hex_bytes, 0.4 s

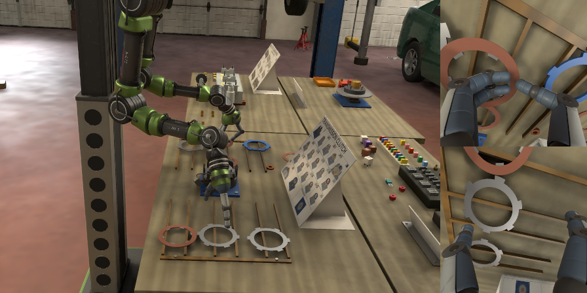R 34 758 1231, 0 100 -1, -36 0 93, 126, tips 0 -78 144, 12 88 140, -12 104 128. L 87 788 1894, 1 100 0, 94 -1 35, 7, tips 0 12 129, 12 -14 131, -12 -12 131. Base. Camera 1650, 2 40 92, 100 -5 0

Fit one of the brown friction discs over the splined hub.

8008008008008008000008008008008008008008008008008137D89028208105EEFFF800800800800800800800800800800800800
